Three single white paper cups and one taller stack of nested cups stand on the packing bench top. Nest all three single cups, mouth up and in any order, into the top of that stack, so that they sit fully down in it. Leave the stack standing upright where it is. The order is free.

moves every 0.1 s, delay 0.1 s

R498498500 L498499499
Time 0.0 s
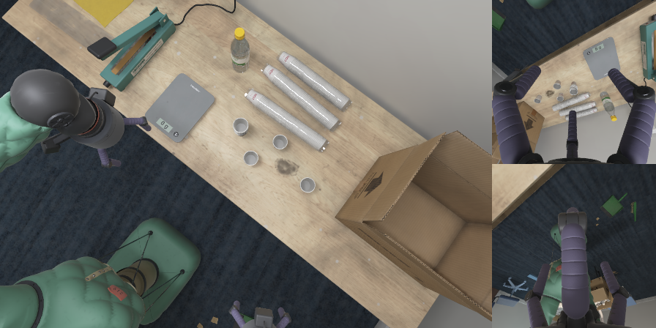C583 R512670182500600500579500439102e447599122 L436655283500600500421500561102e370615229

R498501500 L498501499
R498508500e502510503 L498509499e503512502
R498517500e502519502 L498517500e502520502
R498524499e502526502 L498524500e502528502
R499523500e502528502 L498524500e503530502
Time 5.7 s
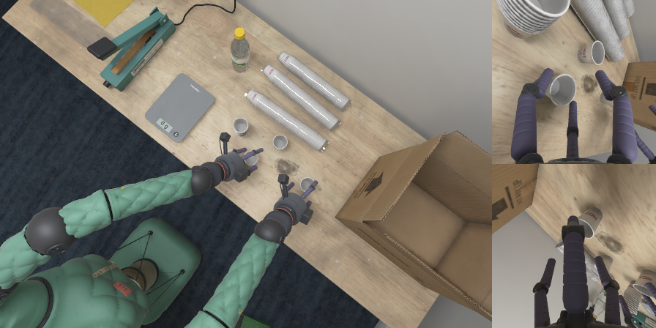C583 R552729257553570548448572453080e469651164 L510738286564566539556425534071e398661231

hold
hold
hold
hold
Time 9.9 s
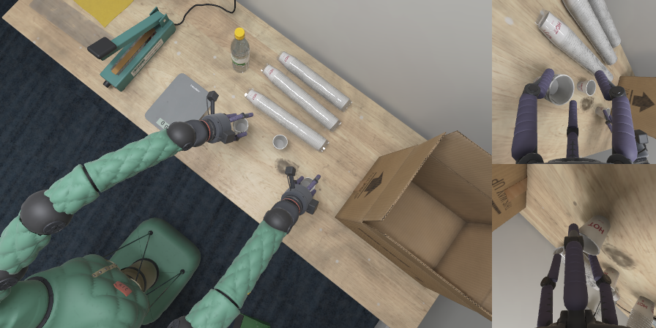C583 R559738264553570548449572453055e472665172 L501725312566566536558425531069e391664240

hold
hold
hold
R494489504 L493487498500500500533
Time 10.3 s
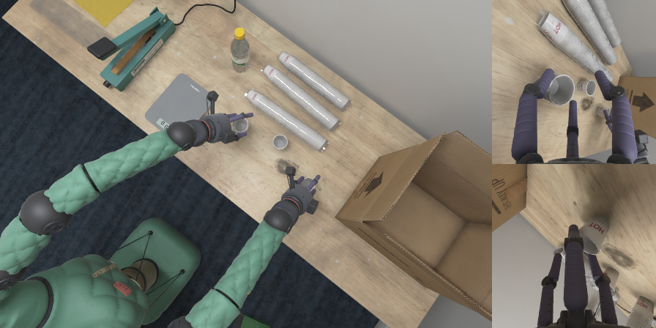C583 R559738264553570548449572453053e472665172 L501725312566566536558425532069e391664241

R489478508 L486475498
R481464515500497500500 L475463501
R474455520500494501500 L464460506
R468452525499491501500 L455467514
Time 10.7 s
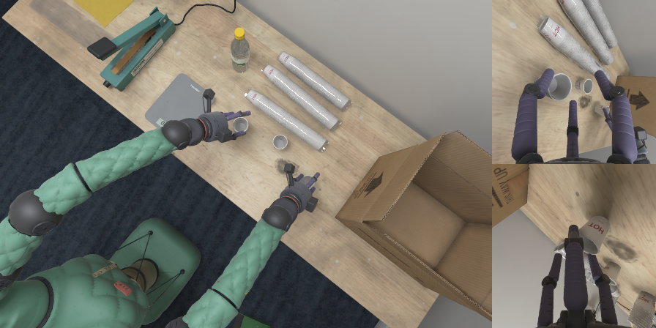C583 R556731267553570549449572452052e470659172 L497717312567565536557424531076e385653241

R464453529499490501500 L450475520
R460458532499489501500 L447483524
R457463535500488501500 L445486526
R454469538500488500500 L445486527
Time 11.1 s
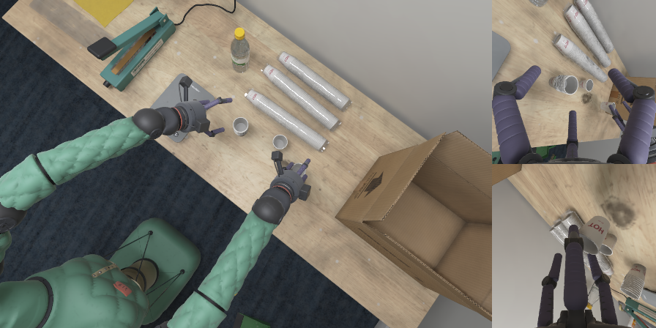C583 R544716277546571554454571446052e465652175 L480709319567565536557424531102e372644244

R452476539500488500500 L445486526
R450484541500489500500 L448487525
R449490542500489500500 L451488524
R449495543501488500500 L459490520
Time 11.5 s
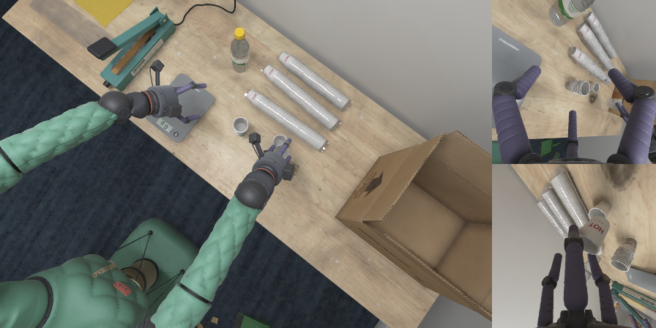C583 R528709290538571559462570440052e459651181 L462705328567565536557424531102e361638247

R450497542501488500500 L468491515
R450498541502489500500 L481494508
R452499539502490499500 L491496503
R458502533
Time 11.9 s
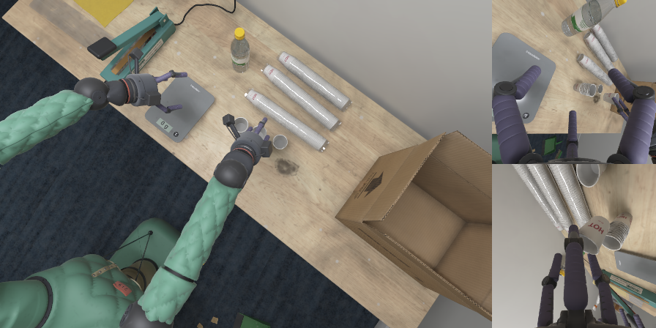C583 R511709305530570564470571436052e452654188 L452703333567566536557425532102e356637248

R468505525 L499498499
R480505515
hold
hold
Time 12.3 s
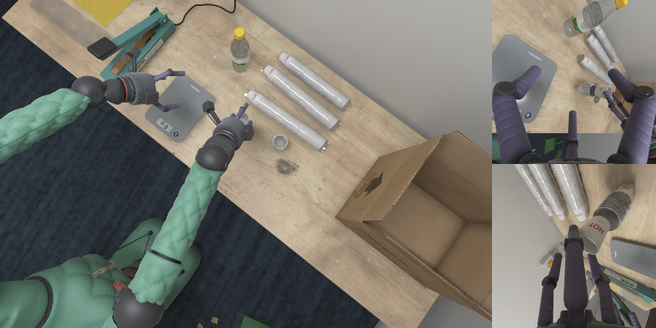C583 R500711314528570566473572436052e448658193 L452703333566566536558425532102e356637248

hold
hold
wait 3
R501498496 L501498497
L502498497
